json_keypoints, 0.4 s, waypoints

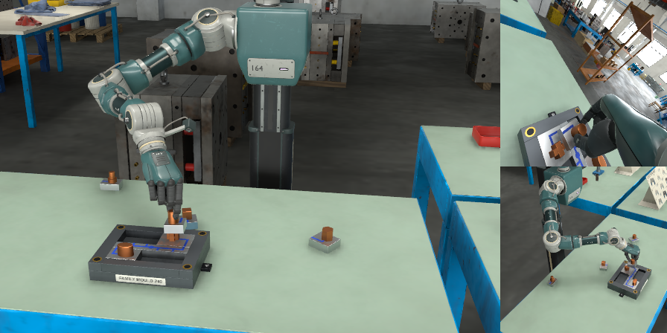R 615 -129 130, 9 7 -99, 80 60 11, 8, tips 15 30 124, 15 62 125, 6 45 63, -10 42 56, -22 41 51. Base. Camera 1720 230 698, -92 -15 -37, -17 99 1
{"arm": {"points": [604.2, -136.8, 249.0, 603.3, -136.9, 128.2, 625.7, -120.1, 131.3], "thumb": [15.5, 30.4, 124.1], "index": [15.2, 62.4, 125.3], "middle": [6.5, 44.6, 63.0], "ring": [-9.9, 42.2, 56.2], "little": [-21.6, 41.5, 50.9]}, "base": [0.0, 0.0, 0.000]}

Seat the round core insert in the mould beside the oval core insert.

{"arm": {"points": [655.7, -179.4, 246.4, 662.5, -175.9, 126.2, 679.3, -165.4, 129.1], "thumb": [17.2, 49.4, 117.6], "index": [18.8, 42.9, 118.0], "middle": [6.5, 44.6, 62.9], "ring": [-10.4, 41.7, 56.7], "little": [-20.9, 40.7, 51.5]}, "base": [-0.2, 0.0, 0.000]}
